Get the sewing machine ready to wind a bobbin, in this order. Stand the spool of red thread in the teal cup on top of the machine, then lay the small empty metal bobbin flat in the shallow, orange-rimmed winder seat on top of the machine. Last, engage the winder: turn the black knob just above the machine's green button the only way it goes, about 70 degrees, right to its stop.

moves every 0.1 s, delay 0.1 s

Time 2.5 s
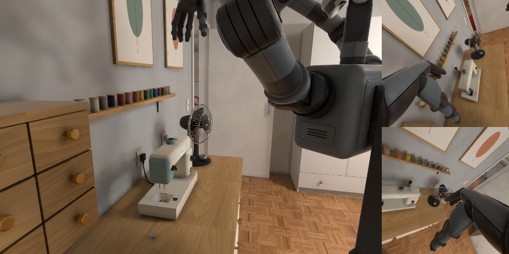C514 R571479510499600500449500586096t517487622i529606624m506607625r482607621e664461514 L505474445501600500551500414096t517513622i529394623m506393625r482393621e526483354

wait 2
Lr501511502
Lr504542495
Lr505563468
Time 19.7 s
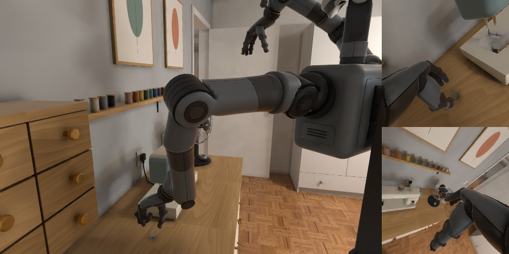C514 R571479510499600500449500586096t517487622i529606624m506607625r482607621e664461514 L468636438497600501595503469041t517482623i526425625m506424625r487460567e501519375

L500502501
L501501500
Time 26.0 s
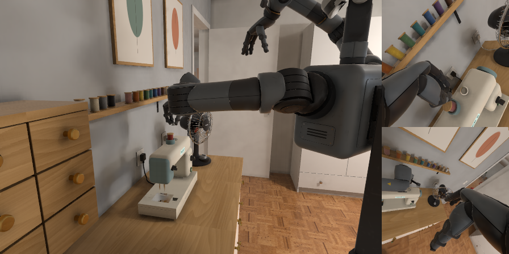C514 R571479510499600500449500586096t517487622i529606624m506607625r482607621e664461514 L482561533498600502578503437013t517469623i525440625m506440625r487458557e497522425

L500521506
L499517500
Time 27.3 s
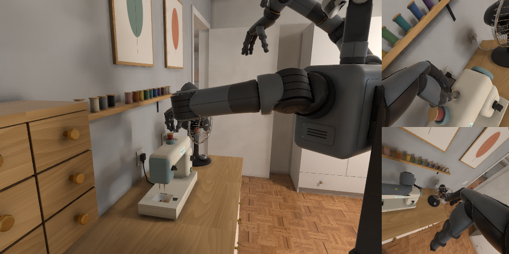C514 R571479510499600500449500586096t517487622i529606624m506607625r482607621e664461514 L483572538498600502577503437013t517469623i525440625m506440625r487458557e499527429

L500515501
L500511500
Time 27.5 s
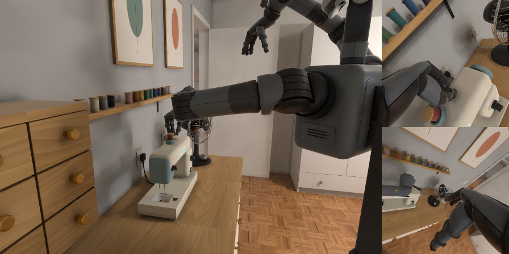C514 R571479510499600500449500586096t517487622i529606624m506607625r482607621e664461514 L483575538498600502577503437013t517469623i525440625m506440625r487458557e500528430

L500507499
L500506499
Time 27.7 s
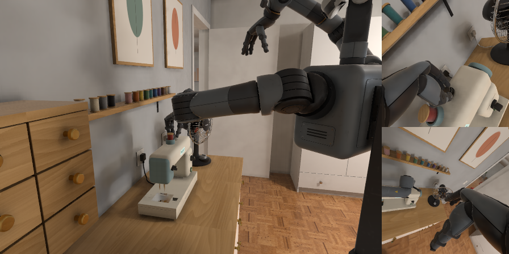C514 R571479510499600500449500586096t517487622i529606624m506607625r482607621e664461514 L483578539498600502577503437013t517469623i525440625m506440625r487458557e500529430

L500505500
L500504500
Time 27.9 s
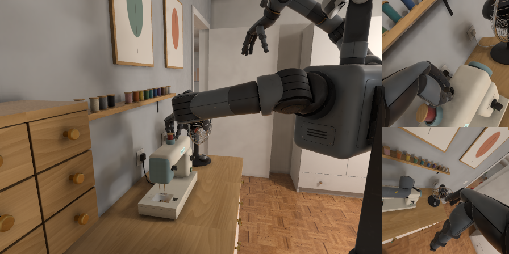C514 R571479510499600500449500586096t517487622i529606624m506607625r482607621e664461514 L483580539498600502577503437013t517469623i525440625m506440625r487458557e500530430

L500503500t500493498r500499500
hold
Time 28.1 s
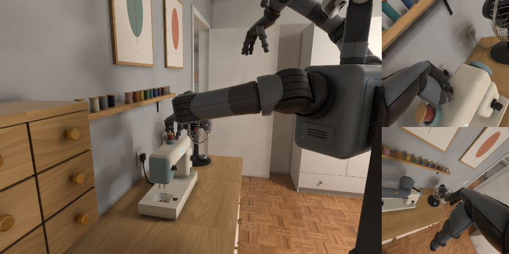C514 R571479510499600500449500586096t517487622i529606624m506607625r482607621e664461514 L482580539498600502577503437013t517469623i525440625m506441624r487458557e500530430

R500500500
hold
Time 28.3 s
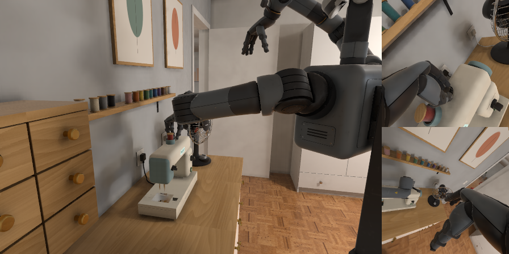C514 R571479510499600500449500586096t517487622i529606624m506607625r482607621e664461514 L482581539497600503577504437013t516470623i525440625m506441624r486457557e500530430

hold
L500501500t500496499i500502499m500501499
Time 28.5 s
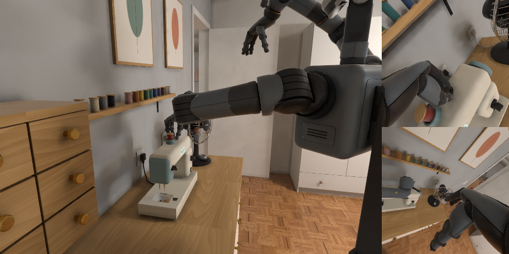C514 R571479510499600500449500586096t517487622i529606624m506607625r482607621e664461514 L482581539497600503577504437013t516470623i525440625m506441624r486457557e500530430

L500500500t500499500i500499500m500500501
Lt500501500m500499500
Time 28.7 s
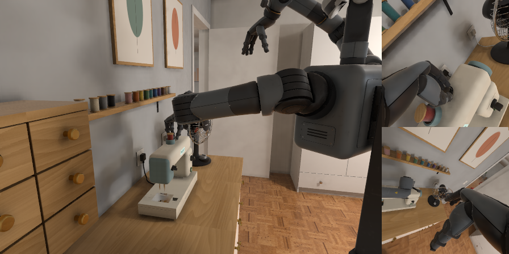C514 R571479510499600500449500586096t517487622i529606624m506607625r482607621e664461514 L482581539498600502577503437013t516470623i525440625m506440624r486457557e500530430

Lt500502500i500498500m500498500
Lt500502500i500498500m500497500
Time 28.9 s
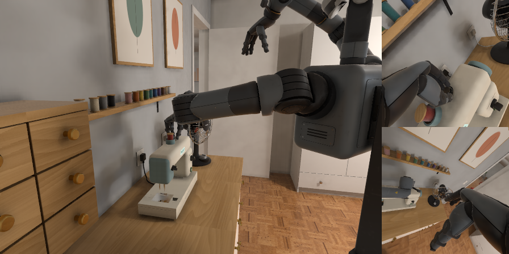C514 R571479510499600500449500586096t517487622i529606624m506607625r482607621e664461514 L482580539498600502577503437015t516471623i525439625m506440625r486457557e500530430

Lt500503500i500497500m500497500
Lt500506500i501491500m500490500r500501504
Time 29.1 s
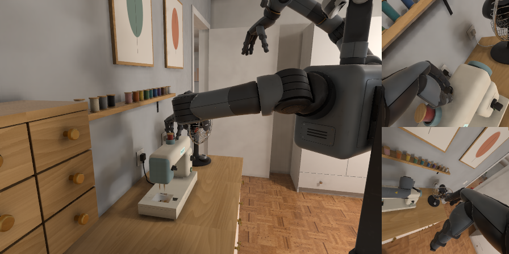C514 R571479510499600500449500586096t517487622i529606624m506607625r482607621e664461514 L482581539498600502577503437017t516472623i525438625m506439624r486457557e500530430

Lt501504500i501492500m500489500r500501505
Lm500493500r500501505
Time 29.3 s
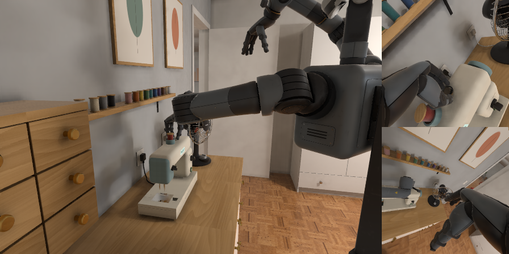C514 R571479510499600500449500586096t517487622i529606624m506607625r482607621e664461514 L482581539498600502577503437027t516476623i525433625m506433624r487458559e500530430

Li500499500m500499500r500501505
L500498499r500501504
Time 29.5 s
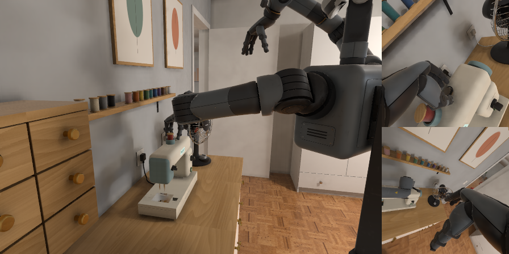C514 R571479510499600500449500586096t517487622i529606624m506607625r482607621e664461514 L482581539498600502577503437031t517477623i526430625m506428624r487458562e500530430

L500489499r500501504
L502480500500500501500
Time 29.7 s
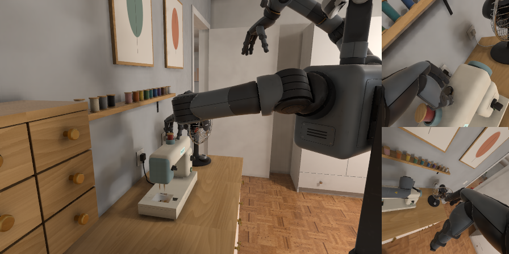C514 R571479510499600500449500586096t517487622i529606624m506607625r482607621e664461514 L482580538498600502577503437031t517477623i526430625m506429624r487459565e500530430

L510475501500501504500
L519478501500503508500
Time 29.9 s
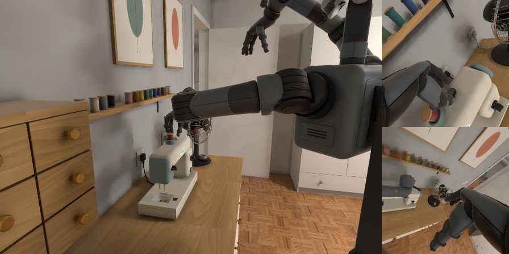C514 R571479510499600500449500586096t517487622i529606624m506607625r482607621e664461514 L483575539496600502577504437031t517477623i526430625m506430624r487460567e500529430

L527487501500505512500
L532497501500506515500
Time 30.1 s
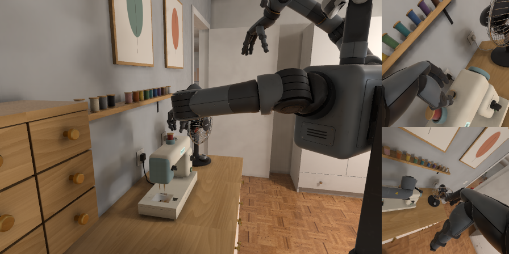C514 R571479510499600500449500586096t517487622i529606624m506607625r482607621e664461514 L487571539489599503575510435031t517477623i526430625m506430624r487460567e499527430

L533502501501506516500
L533502501501506517500e504504508
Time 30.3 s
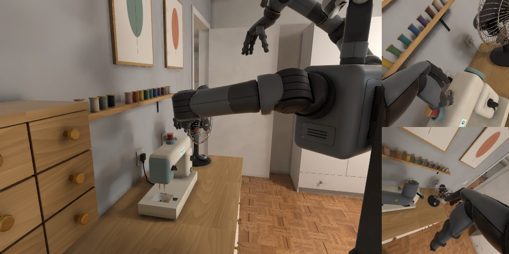C514 R571479510499600500449500586096t517487622i529606624m506607625r482607621e664461514 L494570539478597504570519431031t517477623i526430625m506430624r487460567e500528430

L532502501500506517500e505502511
L532503502500506516500e506502513
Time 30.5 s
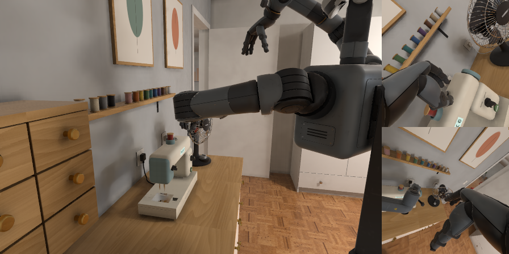C514 R571479510499600500449500586096t517487622i529606624m506607625r482607621e664461514 L501571539466594506564528428031t517477623i526430625m506430624r487460567e500529432

L532505501500506516500
L533506501501507517500
